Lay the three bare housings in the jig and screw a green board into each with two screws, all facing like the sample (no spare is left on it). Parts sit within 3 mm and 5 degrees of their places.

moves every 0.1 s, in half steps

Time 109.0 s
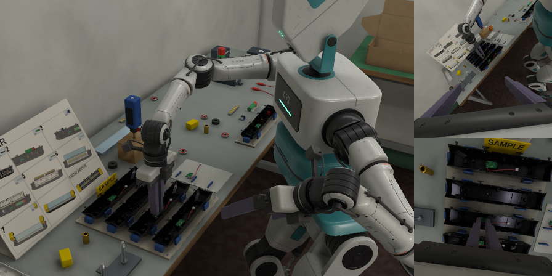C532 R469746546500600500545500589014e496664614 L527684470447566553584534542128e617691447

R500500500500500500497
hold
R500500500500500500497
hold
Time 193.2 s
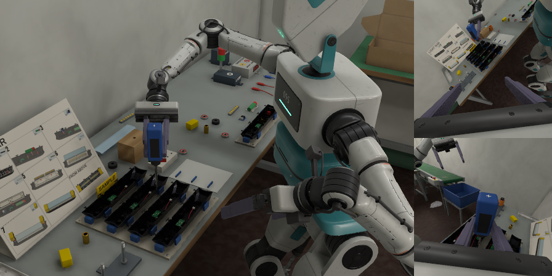C532 R467707556503545411400500497042e505656676 L527685470447567553584534542128e616691447

R495514409e460504426
R498518424498500500500e469508434
R497526454e482520461
R497530483e490524481
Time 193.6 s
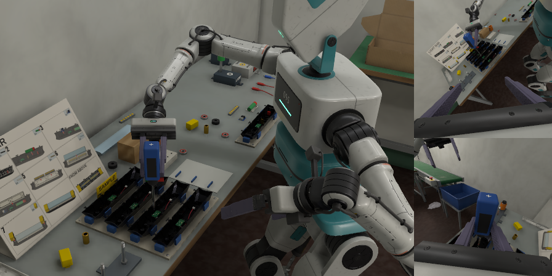C532 R466711539504545411400500496042e498658663 L527685470447566553584534542128e617691447

R498520500
hold
hold
R500498500
hold
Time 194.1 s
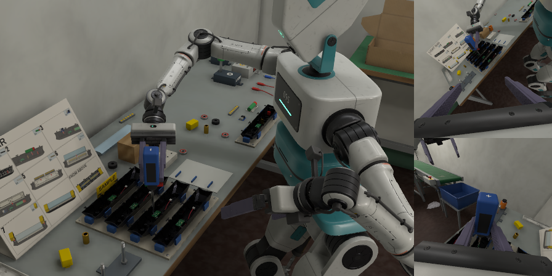C532 R466714539503544411400500496042e498660662 L527685470447566553584534542128e617691447

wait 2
R500502502
R499506504500500502500
R500508502
R500506500
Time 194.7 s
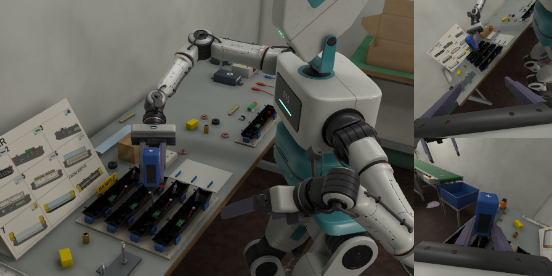C532 R466715540503544410400499496042e498661663 L527684470447566553584534542128e617691447

R500504500
hold
hold
hold
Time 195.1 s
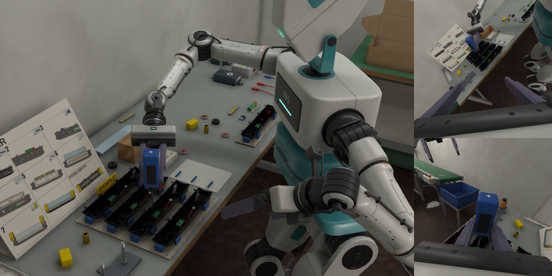C532 R466716540503544410400499496042e498662663 L527684470447566553584534542128e617691447

hold
R502500500
R502502500
hold
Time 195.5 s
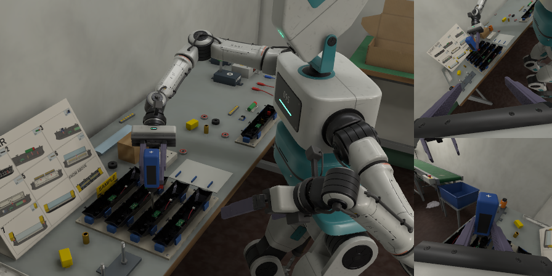C532 R466716540503544410400499496042e498662663 L527684470447566553584534542128e617691447

R500504500502498498500
hold
hold
R502506500
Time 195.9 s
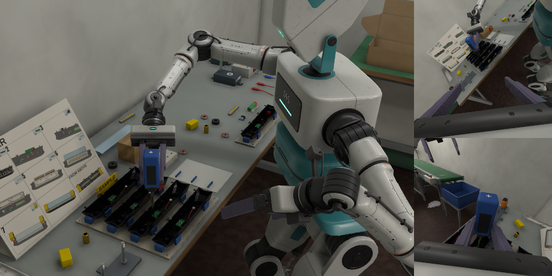C532 R466716539504545411400500496042e498662662 L527684470447566553584534542128e617691447

hold
hold
hold
hold
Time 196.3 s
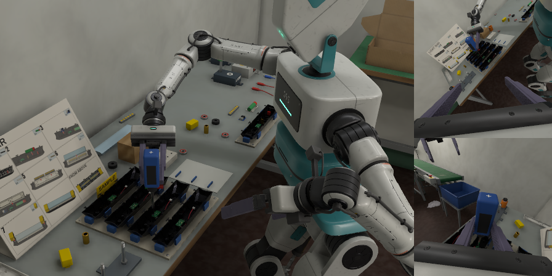C532 R466716539504545411400500496042e498662662 L527684470447566553584534542128e617691447

hold
R502508500
hold
hold
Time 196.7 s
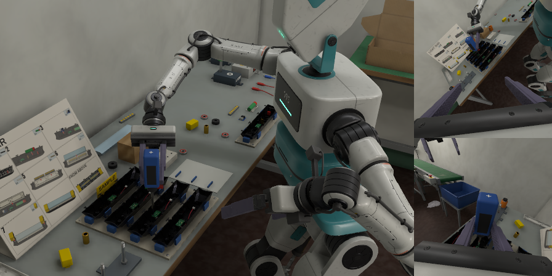C532 R466716539504545411400499496042e498662662 L527684470447566553584534542128e617691447

hold
hold
hold
hold
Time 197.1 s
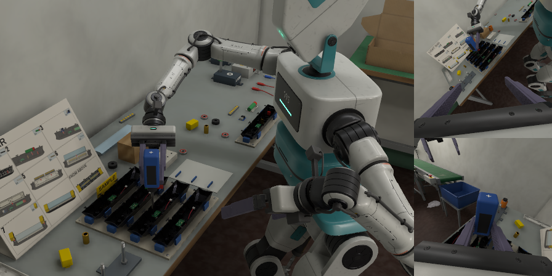C532 R466716539504545411400499496042e498662662 L527684470447566553584534542128e617691447

hold
hold
hold
hold
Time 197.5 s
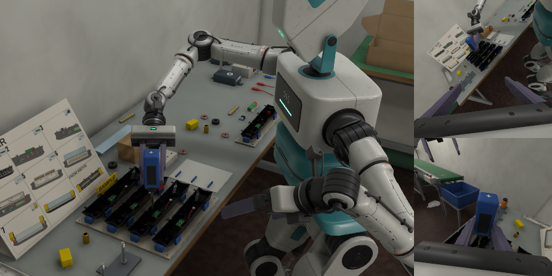C532 R466716539504545411400499496042e498662662 L527684470447566553584534542128e617691447

hold
hold
hold
hold
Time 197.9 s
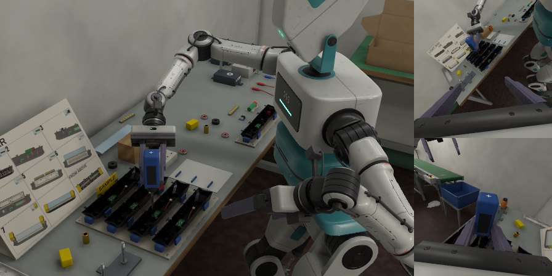C532 R466716539504545411400499496042e498662662 L527684470447566553584534542128e617691447

hold
hold
R500508500
hold
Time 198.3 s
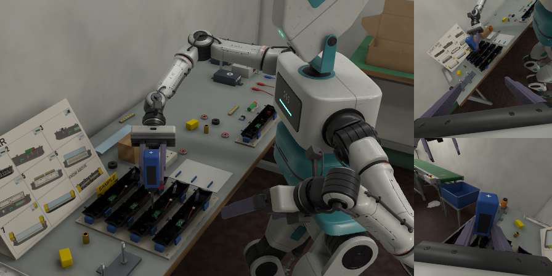C532 R466716539504545411400500496042e498662662 L527684470447566553584534542128e617691447

hold
R502508500
hold
hold
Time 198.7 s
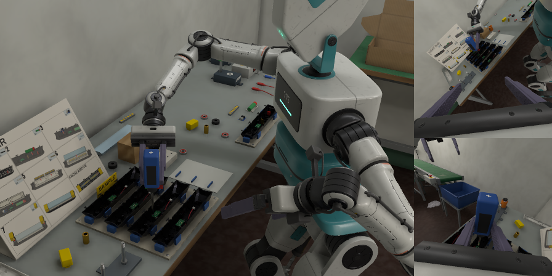C532 R466716539504545411400500496042e498662662 L527684470447566553584534542128e617691447

hold
hold
hold
hold
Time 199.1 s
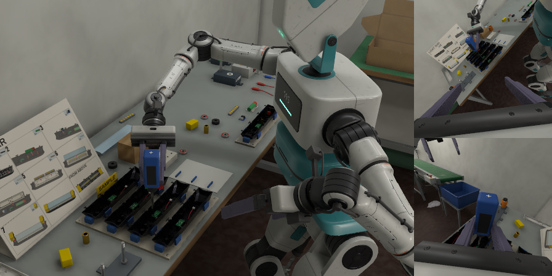C532 R466716539504545411400500496042e498662662 L527684470447566553584534542128e617691447

hold
hold
hold
hold
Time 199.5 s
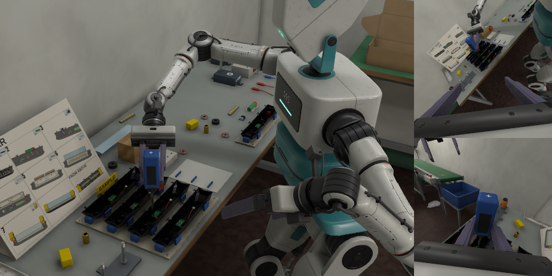C532 R466716539504545411400500496042e498662662 L527684470447566553584534542128e617691447

hold
hold
hold
hold
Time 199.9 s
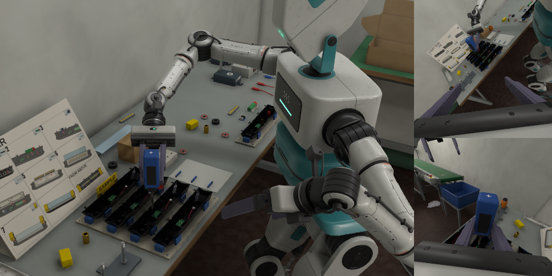C532 R466716539504545411400500496042e498662662 L527684470447566553584534542128e617691447

R502510500
hold
R502512500
hold
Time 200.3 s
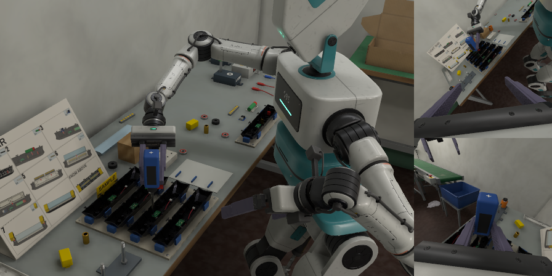C532 R466716539504545411400499496042e498662662 L527684470447566553584534542128e617691447

R502514500
R502514500502500498500
R502516500
hold
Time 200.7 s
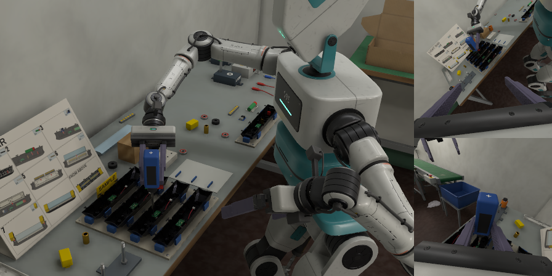C532 R466716539504545411400499495042e498662662 L527684470447566553584534542128e617691447

R502518502
hold
hold
R502520500
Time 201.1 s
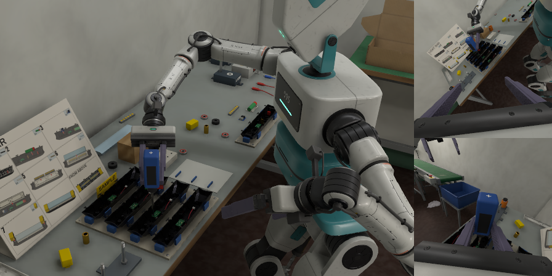C532 R466716540504545411400500495042e498663662 L527684470447566553584534542128e617691447

hold
R502522500504500499500
hold
R502524502
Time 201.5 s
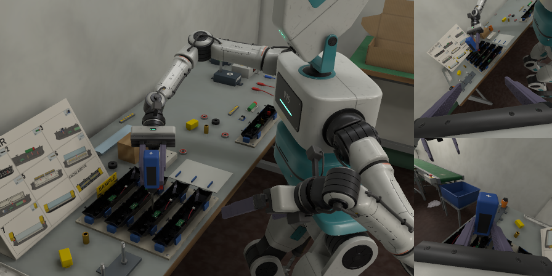C532 R466717539504545411400500495042e498662662 L527684470447566553584534542128e617691447

hold
R502524502
R502526502
hold
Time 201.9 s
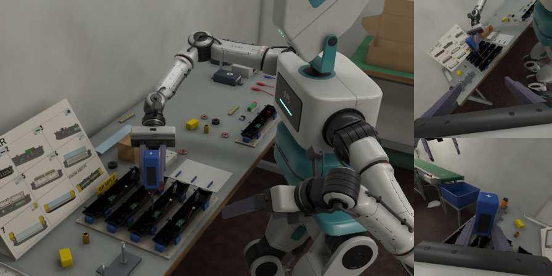C532 R466717539504545411400500495042e498663662 L527684470447566553584534542128e617691447

R504528503
hold
hold
R502530502
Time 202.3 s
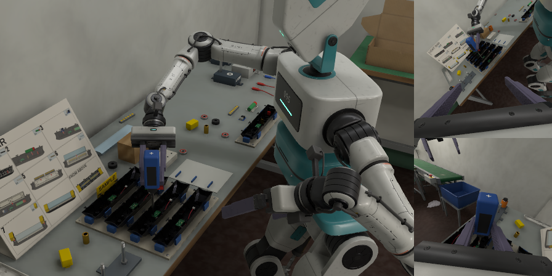C532 R466717540504545411400499495042e498663662 L527684470447566553584534542128e617691447

hold
hold
R502530502
R502532502
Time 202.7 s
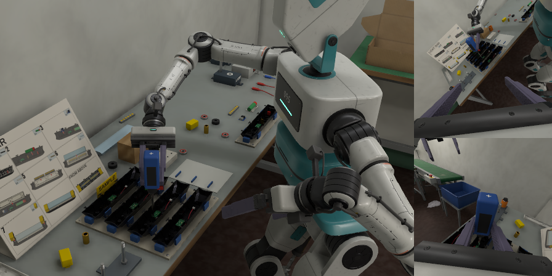C532 R466717540504545411400499495042e498663662 L527684470447566553584534542128e617691447

hold
hold
hold
hold
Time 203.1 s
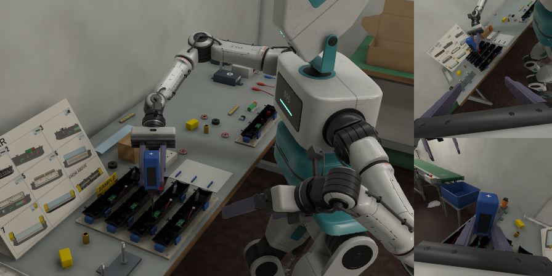C532 R466717540504545411400499495042e498663662 L528684470447566553584534542128e617691447

hold
hold
R502530502507502497500
hold
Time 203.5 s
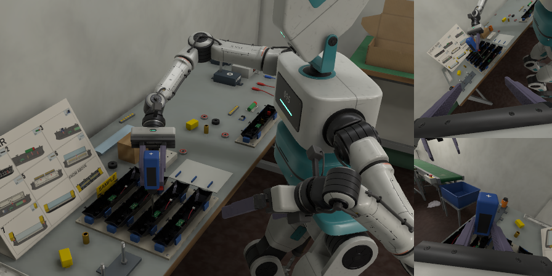C532 R466717540504545411400500496042e498663662 L527684470447566553584534542128e617691447

R504528503504500499500
R502520500
R502512500502500498500
R500506500
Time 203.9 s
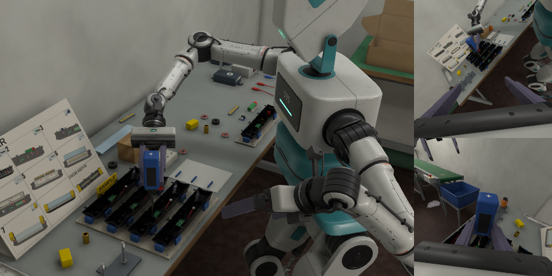C532 R466717539503545411400500496042e498663662 L527684470447566553584534542128e617691447

R500500500500500500500
hold
hold
R502506500
R502510500
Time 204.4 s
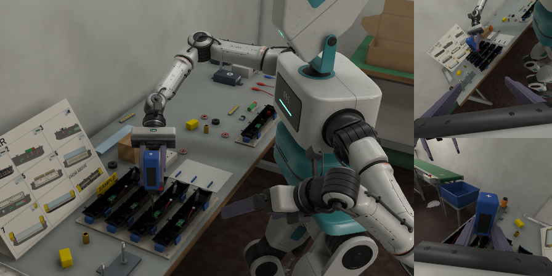C532 R466717539503545411400499496042e498663662 L527684470447566553584534542128e616691447

R502514500502500498500
R502518500
R502520502
R502524502502500498500
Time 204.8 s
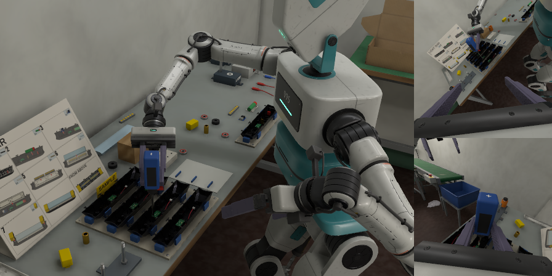C532 R466717539504545411400499495042e498663662 L527684470447566553584534542128e617691447

R502528502505500497500
R502530502
hold
hold
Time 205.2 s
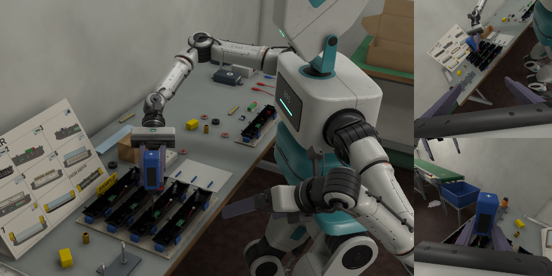C532 R466717539504545411400500495042e498663662 L528684470447566553584534542128e617691447

R496502501
R489476504
R484452509
R483440523
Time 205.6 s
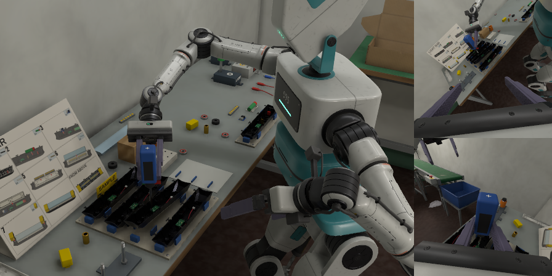C532 R464711541505547412400501495042e498659662 L527684470447566553584534542128e616691447

R489454553500502502500
R492472584498502502500e531486566
R495484601
R499490604498500500500
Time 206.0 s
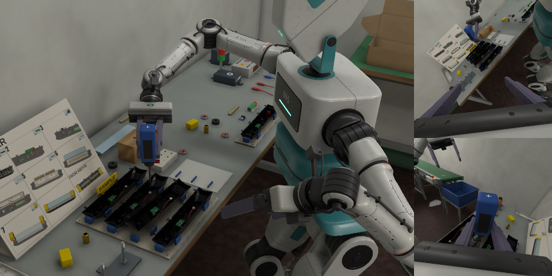C532 R462706560503546411400500497042e504656674 L527684470447566553584534542128e616691447

R500494604
R500496606498500500500
R500498606498502500500e552508562
R500500606
